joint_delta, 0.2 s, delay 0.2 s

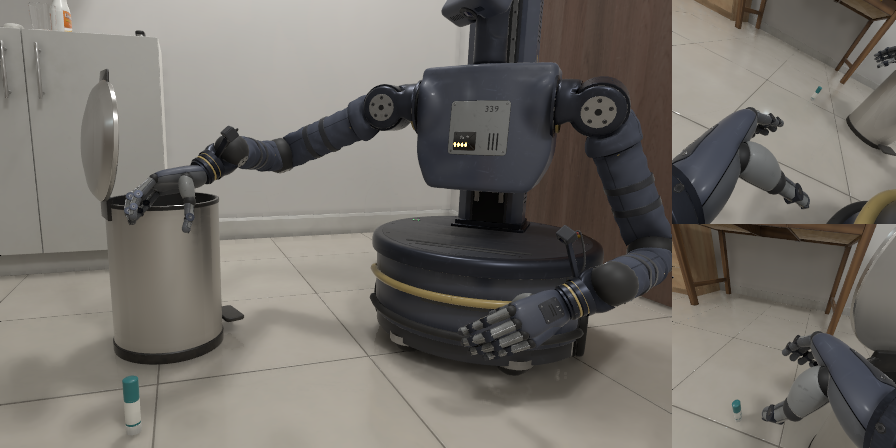R joints -1 68 0 109 27 -48 86, 571 -472 336, 55 22 -81, 67 -70 26, 80, tips 15 -1 125, 21 94 125, 4 95 125, -12 95 122, -27 93 108. L joints -14 24 -8 113 75 -52 8, 378 82 176, -19 -84 -51, -98 22 1, 96, tips 15 12 123, 21 -106 124, 4 -106 125, -13 -107 122, -28 -104 102. Torso joints 58. Camera 1218 230 506, -87 -45 -19, -46 89 1

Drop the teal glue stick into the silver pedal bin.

R666340353369407479471501i499501500m500500500r500500500l499502500 L500500500500501500499500
